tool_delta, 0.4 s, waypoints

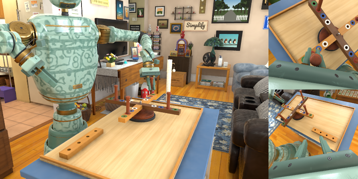R -313 197 795, 65 74 17, 26 0 -97, 42. L 104 320 1167, 13 88 -45, -96 -1 -29, 15. Base. Camera 1230, 0 27 96, 100 -1 0

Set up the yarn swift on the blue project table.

R500500500 L496502507501500500485 B500500500
